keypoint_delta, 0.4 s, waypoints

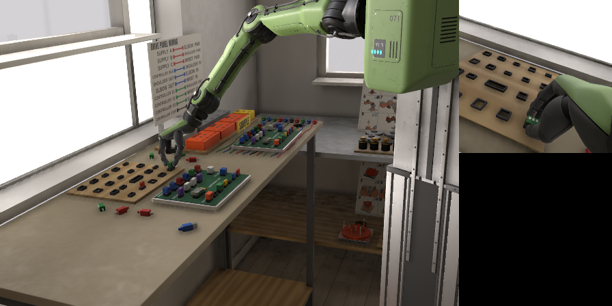R -205 510 1555, -9 94 -33, -93 4 37, 11, tips 15 31 124, 24 57 126, 7 57 126, -10 40 66. Base. Camera 545, -1 30 95, 100 4 0

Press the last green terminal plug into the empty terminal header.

R486489512514491483533494471t502517494i498493497m499492496r500500497 B500500500
